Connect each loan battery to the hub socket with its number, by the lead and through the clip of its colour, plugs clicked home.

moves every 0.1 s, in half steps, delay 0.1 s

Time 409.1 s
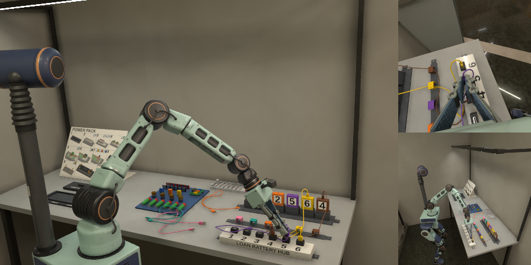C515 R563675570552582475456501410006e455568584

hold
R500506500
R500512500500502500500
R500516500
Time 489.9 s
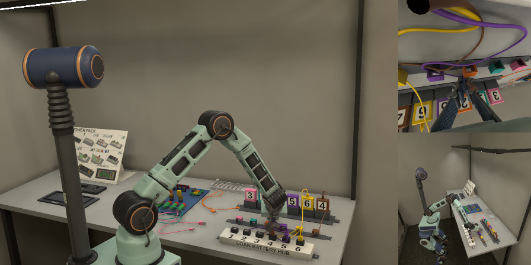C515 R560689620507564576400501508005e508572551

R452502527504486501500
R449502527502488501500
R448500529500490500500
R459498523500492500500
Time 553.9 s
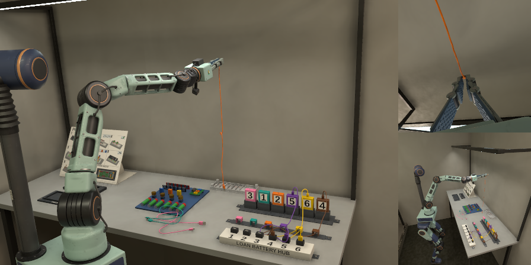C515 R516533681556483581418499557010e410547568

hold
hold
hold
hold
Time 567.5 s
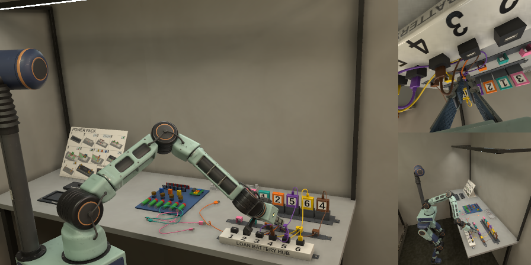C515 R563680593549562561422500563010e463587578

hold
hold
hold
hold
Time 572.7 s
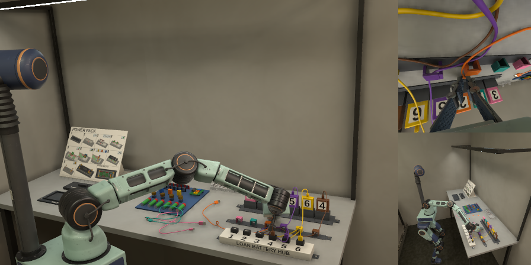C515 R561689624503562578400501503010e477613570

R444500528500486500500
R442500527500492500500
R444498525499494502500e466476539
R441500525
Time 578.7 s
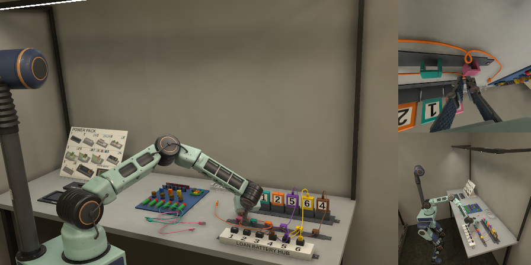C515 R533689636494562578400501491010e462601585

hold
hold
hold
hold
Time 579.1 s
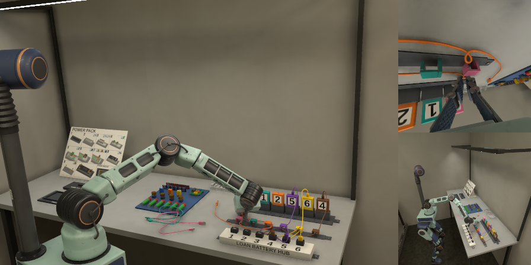C515 R533689636494562578400501491010e462601585

hold
hold
hold
hold
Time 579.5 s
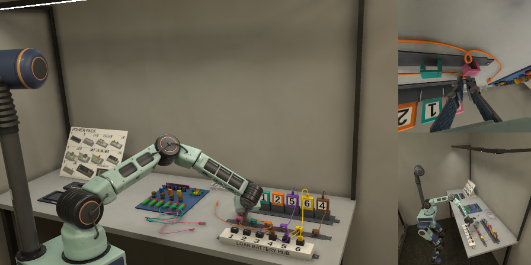C515 R533689636494562578400501491010e462601585

hold
hold
hold
hold
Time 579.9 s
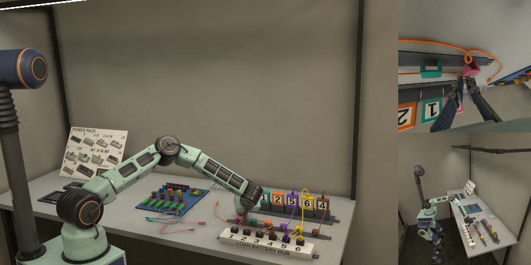C515 R533689636494562578400501491010e462601585

hold
hold
hold
hold
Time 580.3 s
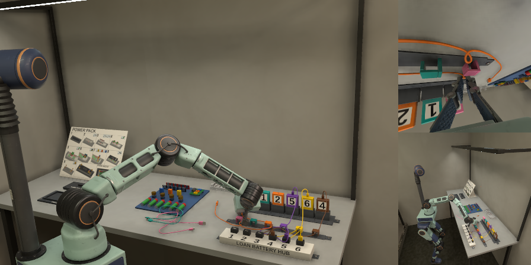C515 R533689636494562578400501491010e462601585

hold
hold
hold
hold
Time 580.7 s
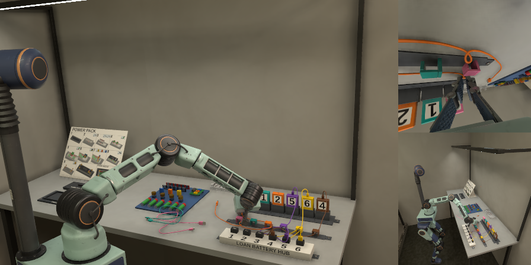C515 R533689636494562578400501491010e462601585

hold
hold
hold
hold
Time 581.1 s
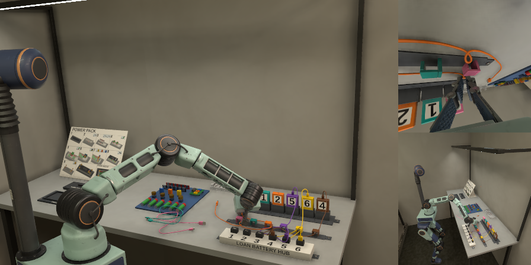C515 R533689636494562578400501491010e462601585

hold
hold
hold
hold
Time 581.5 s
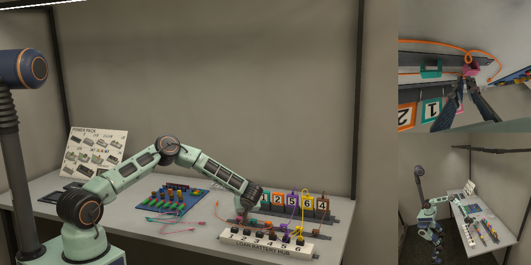C515 R533689636494562578400501491010e462601585

R489500504500512500500
R478500504502526501500
R472500505500532500500
R476500503500530500500
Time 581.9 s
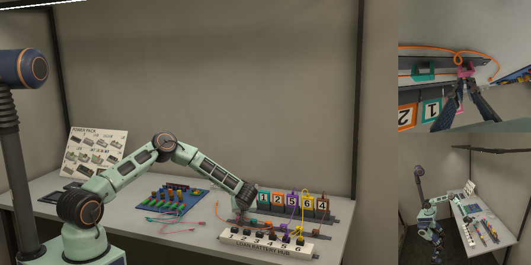C515 R530689637504562579400500504010e455594589

R485500502499518502500
hold
hold
R500502500
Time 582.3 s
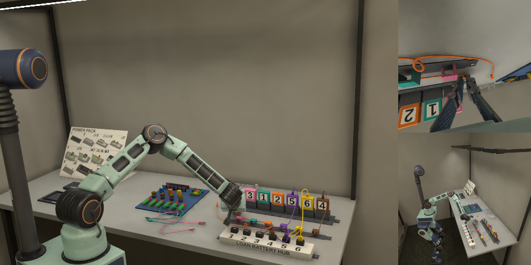C515 R527689637512562578401500515010e451591591

hold
R500500500
hold
hold
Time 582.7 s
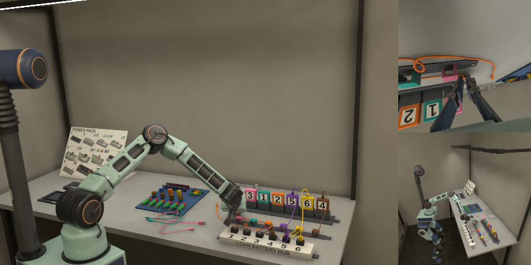C515 R527689637512562578401500515010e451591591

hold
hold
hold
hold
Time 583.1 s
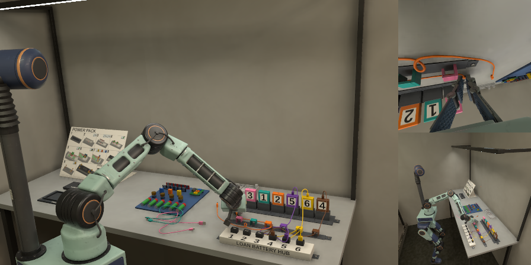C515 R527689637512562578401500515010e451591591

hold
hold
hold
hold
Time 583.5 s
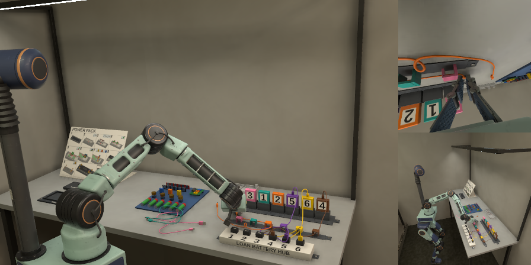C515 R527689637512562578401500515010e451591591

hold
hold
hold
R500502500501500498500
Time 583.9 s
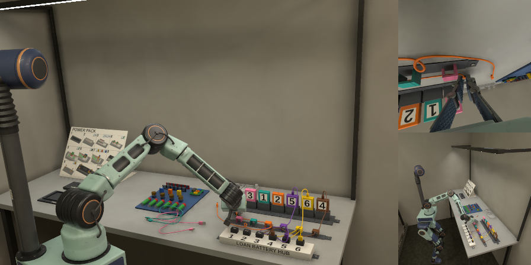C515 R527689637512562578401500515010e451591591

R498502499501500498510
R498502499500500500508
hold
hold
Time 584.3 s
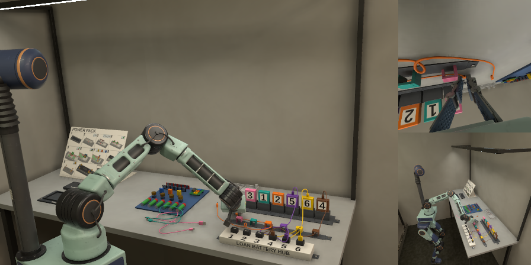C515 R527689637512562578401500515018e451591591

R501498498
R501486498497500500500
R501470496494498500497
R505448491487492499500
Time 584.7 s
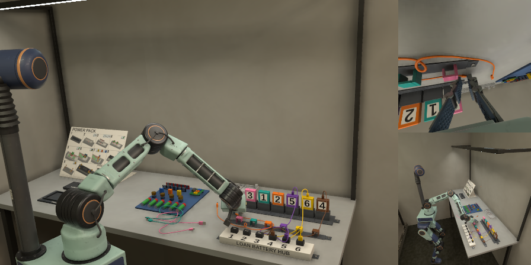C515 R527687637512563577401500515016e450589590

R512434484482488500500
R514434478480486501500e494478492
R514448478482486503500
R508472488487490502500
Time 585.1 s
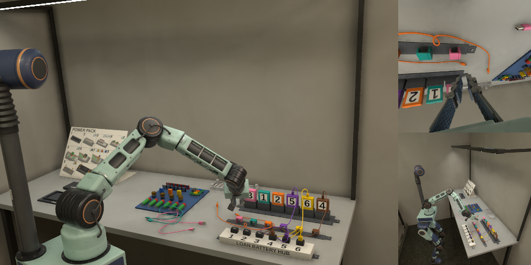C515 R530674633505572569400502506015e448584588

R504490495
hold
hold
hold
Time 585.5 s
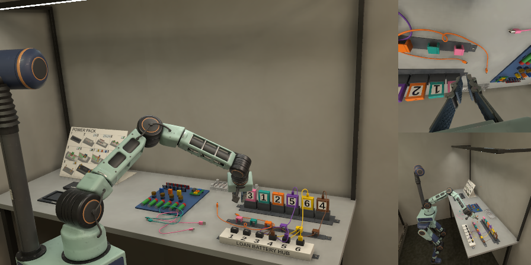C515 R530671632503575566400501503015e449584588

B500499500
B501495500
B503488500
B505480500
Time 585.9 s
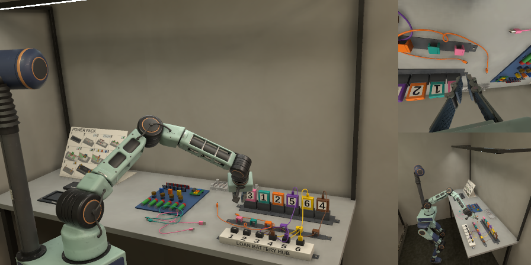C515 R532671631503575566400501503015e451584587

B506474500
B506470500
B507469500
B507470500
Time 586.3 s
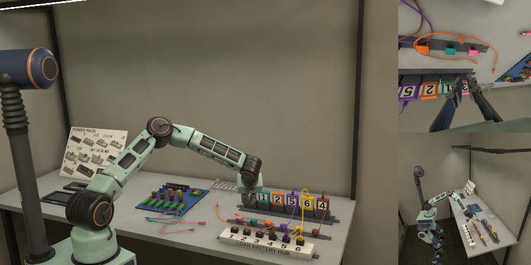C515 R542672626503575566400501503015e462584581

B506474500
B504480500
B503487500
B501494500
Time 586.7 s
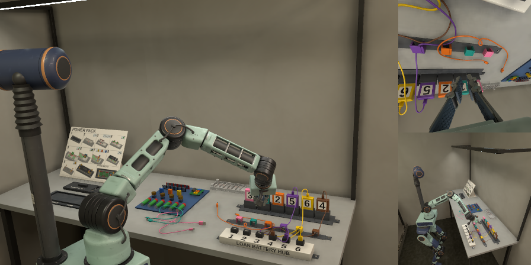C515 R552672621503575566400501503015e471584577

hold
R499500502
hold
hold
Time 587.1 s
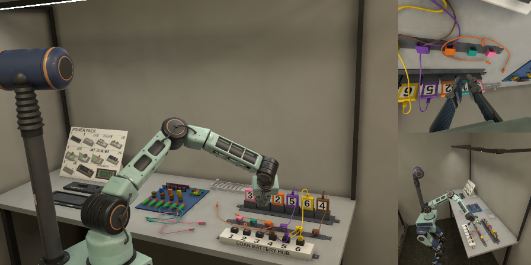C515 R553672621503575566400501503015e471584577

hold
hold
hold
R502500494493488496497
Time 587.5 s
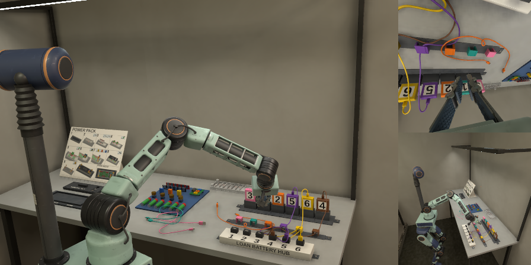C515 R553672621503575566400501503015e471584577

R508500488484476494500
R513502482475462492500
R515502476468450488500
R517504472462444485500
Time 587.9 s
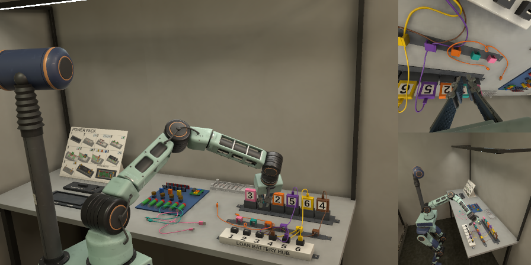C515 R555672618494584554402505480012e477590576

R517504472461440484500
R516508469460438481500
R518512465462438480500
R519520463469440478500
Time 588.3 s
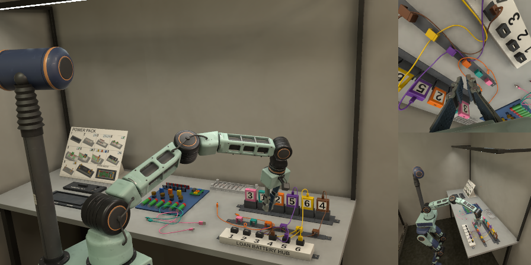C515 R559673611488597521423504437012e483599575

R522528463477446477500
R516524469484456478500
R513518476488468484500
R505510488494484492500
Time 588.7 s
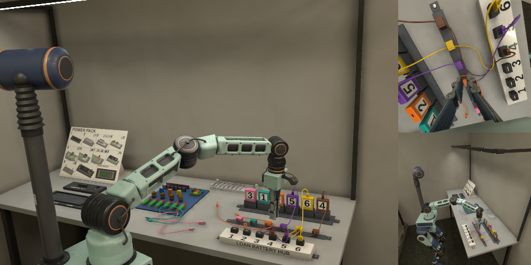C515 R563678604500600502452502413012e478601580

hold
hold
hold
hold
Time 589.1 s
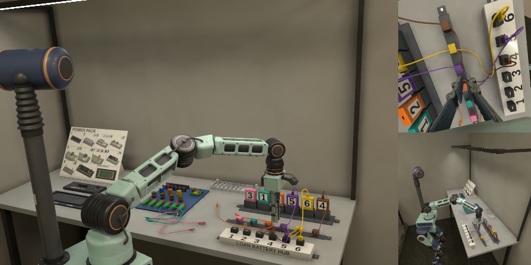C515 R563679603502600501455501411012e477601580

hold
hold
hold
hold
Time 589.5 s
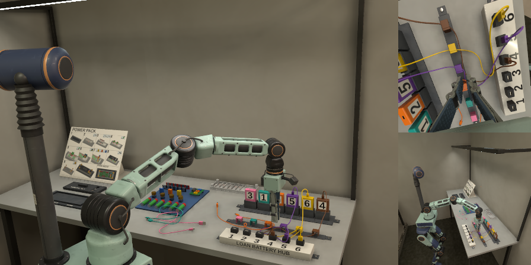C515 R563679603502600501455501411012e477601580

hold
hold
hold
hold
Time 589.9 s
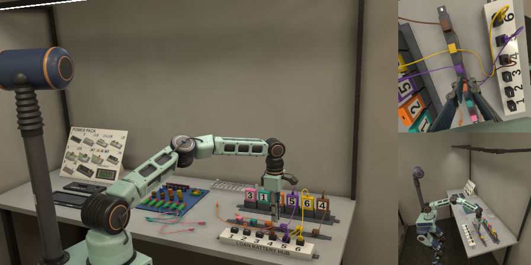C515 R563679603502600501455501411012e477601580

hold
hold
hold
hold
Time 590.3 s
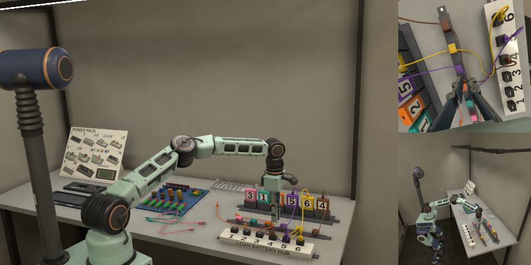C515 R563679603502600501455501411012e477601580

hold
hold
hold
hold
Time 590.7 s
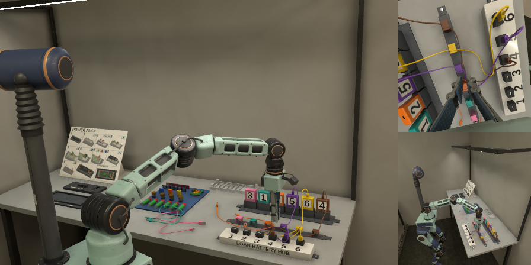C515 R563679603502600501455501411012e477601580

R501520498500504497500
R504538498500510497500
R503542500
R501532498
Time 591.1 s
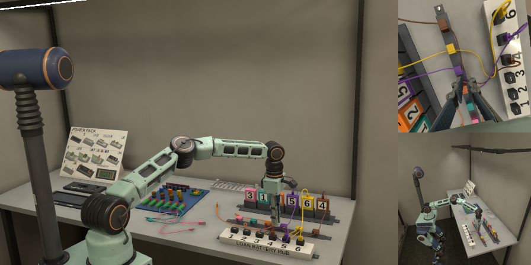C515 R564684603503600501451502413012e477604581

R498522499e500516506
R500514500500500500488
hold
hold
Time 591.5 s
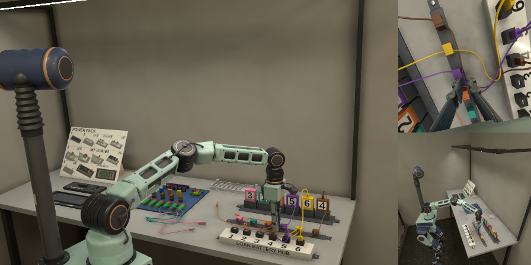C515 R564688603503600500451502413005e477606582

hold
hold
hold
R500500500500498500500
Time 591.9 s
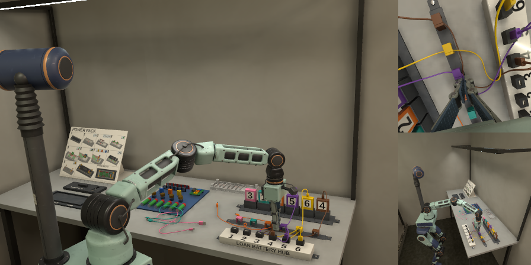C515 R564689603503600500451502413001e477606582

R497500495500484500500
R494500489500468500500
R492498485500454500500
R490500484500450500511
